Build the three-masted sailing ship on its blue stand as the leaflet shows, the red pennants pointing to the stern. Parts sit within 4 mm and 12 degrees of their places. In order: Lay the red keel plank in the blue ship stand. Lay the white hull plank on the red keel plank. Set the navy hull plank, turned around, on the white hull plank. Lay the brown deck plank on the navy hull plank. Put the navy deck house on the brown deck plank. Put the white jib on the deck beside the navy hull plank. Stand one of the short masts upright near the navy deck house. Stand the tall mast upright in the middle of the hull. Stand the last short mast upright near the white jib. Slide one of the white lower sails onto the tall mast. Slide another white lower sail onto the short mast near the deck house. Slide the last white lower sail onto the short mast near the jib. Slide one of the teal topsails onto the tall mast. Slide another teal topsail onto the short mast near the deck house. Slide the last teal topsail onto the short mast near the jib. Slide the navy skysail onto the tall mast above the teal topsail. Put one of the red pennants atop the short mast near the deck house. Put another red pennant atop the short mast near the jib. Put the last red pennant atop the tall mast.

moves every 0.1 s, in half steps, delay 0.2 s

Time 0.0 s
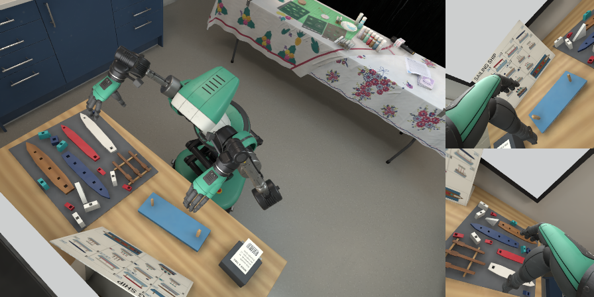C554 R425709427500600500425500433096t515488623i521606624m504606625r487607622l472604602e435717506 L516713354500600499575501566096t515512623i521394624m504394625r487393622l472396602e583734368

hold
L511506505500504500500
L530520511500508500500
R502498500 L553536519500514500500
L572546525500520500500
L583554532500524500500
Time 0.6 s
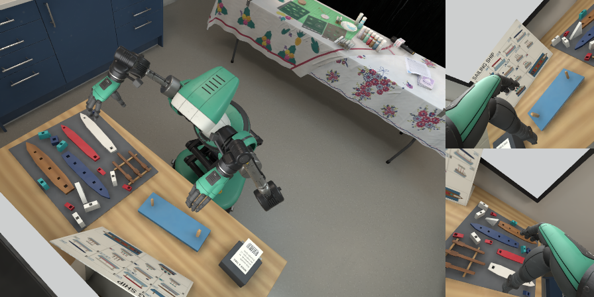C554 R424709427500600500425500433096t515488623i521606624m504606625r487607622l472604602e435717506 L520716355500600499577501564096t515512623i521394624m504394625r487393622l472396602e586736368

L589558533502524500500
L589560533502524500500
L589560533502526499500
L589560533502526499500
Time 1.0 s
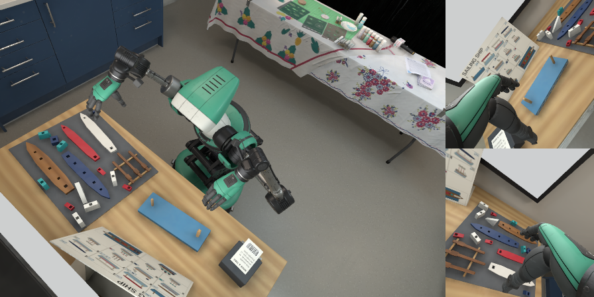C554 R425709427500600500425500433096t515488623i521606624m504606625r487607622l472604602e435717506 L539729362499600499587501549096t515512623i521394624m504394625r487393622l472396602e606752373

L589560533502526500500e581560577
L587558533500524500500e578550588
L583554532500524498500e575536602
L570544527500520498500e559524596
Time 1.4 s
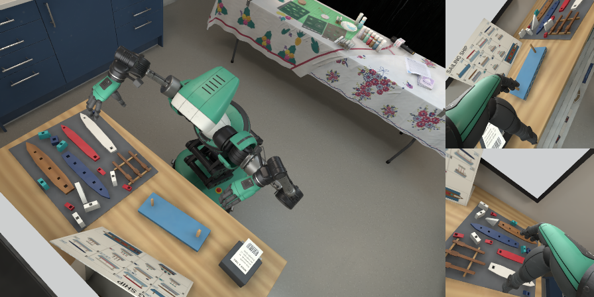C554 R425709427500600500425500433096t515488623i521606624m504606625r487607622l472604602e435717506 L557742369499600499595501532096t515512623i521394624m504394625r487393622l472396602e623764388

L551532518502514500500e541514578
L528520511502508500500e522508546
L511508505e509502521
hold
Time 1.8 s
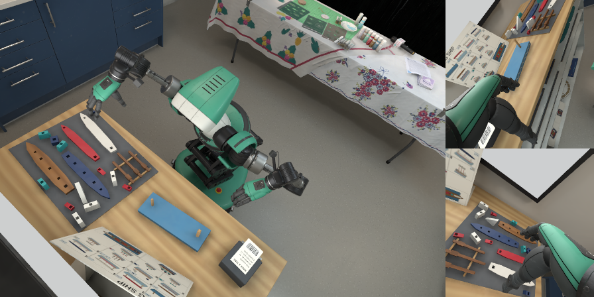C554 R425709427500600500425500433096t515488623i521606624m504606625r487607622l472604602e435716506 L568749373499600500598501521096t515512623i521394624m504394625r487393622l472396602e633768404

hold
hold
R501494502 L502494500e501492502
R503484503e502490500 L504486501498500500500e509478514
R505470505498500501500e506478501 L503474503e515460524
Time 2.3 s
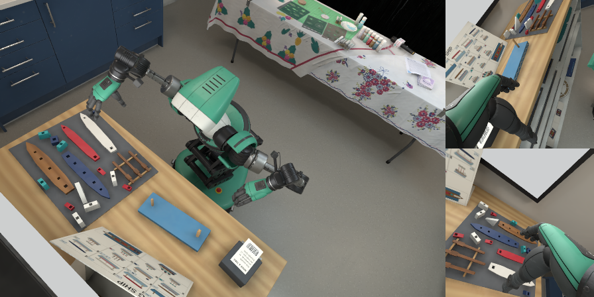C554 R425709427500600500425500433096t515488623i521606624m504606625r487607622l472604602e435716506 L568750373500600500598500521096t515512623i521394624m504394625r487393622l472396602e633768405

R507458506e509464504 L503464505498500501500e520446527
R505452505e511456505 L503456503e519436525
R503444503e516446504 L504446501e520430519
R502446500e516446504 L502446500e517430516
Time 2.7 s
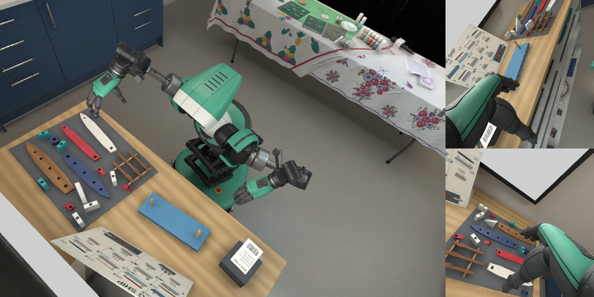C554 R425703427500600499425499433096t515488623i521606624m504606625r487607622l472604602e436712507 L569745373500600499598501521096t515512623i521394624m504394625r487393622l472396602e635761408

R500452500e513448507 L500452502e517436514
R500456500500500502500e512448509 L500454500e517436516
R500456500e512450509 L500454500e515438514
R500458500e513452507 L500458500e514442511
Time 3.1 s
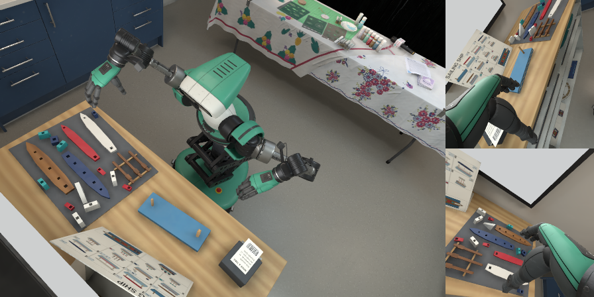C554 R426691428500600499425499433096t515488623i521606624m504606625r487607622l472604602e441698508 L569733374499600499598501521096t515512623i521394624m504394625r487393622l472396602e640743412

R498460500e511454507 L500462500e514448511
R498460500e511454505 L500460500e514444510
R500458500e511452507 L500458500e514442510
R500454500e515448506 L500454500e512438509
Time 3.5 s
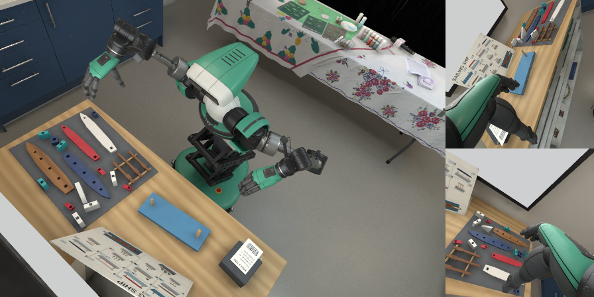C554 R426682428499600499425498434096t515488623i521606624m504606625r487607622l472604602e443688509 L569724373499600499598501521096t515512623i521394624m504394625r487393622l472396602e642731414

R500460500e513452505 L500458500e512444509
R498464500e511458505 L500462500e511448507
R499462498500500500500e512456503 L498462500e511448507
R498458500e514454501 L498458500e511444505
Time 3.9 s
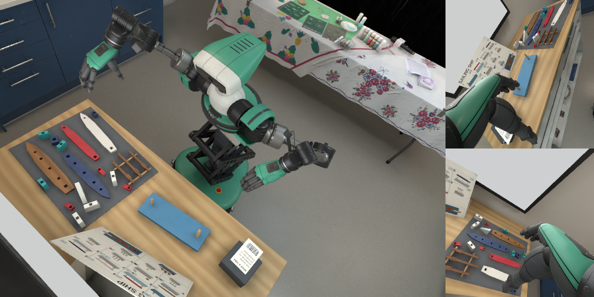C554 R426674428499600499425498433096t515488623i521606624m504606625r487607622l472604602e446679510 L569715373499600499598501521096t515512623i521394624m504394625r487393622l472396602e645719415

R500462500e512456503 L500460500e509446504
R500464500e512458503 L500462500e509448504
R498464500500500498500e512458503 L500462500e509450504
R496462499e512456501 L498462500e509446504
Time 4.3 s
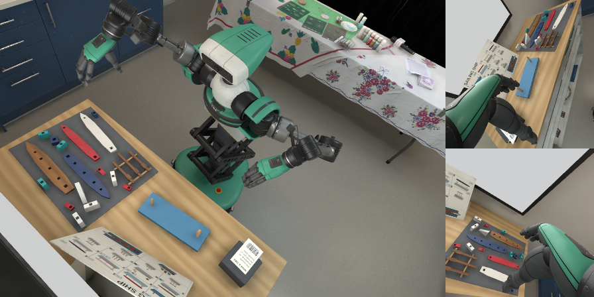C554 R426666428499600499425498433096t515488623i521606624m504606625r487607622l472604602e448672511 L569708373499600499598501521096t515512623i521394624m504394625r487393622l472396602e646711416

R499458498e514452501 L499458498e509442504
R499458498e514452501 L500458500e507440504
R499464498e510456500 L500460500500500500500e509440506
R497472497e505462505 L498470500e510442509
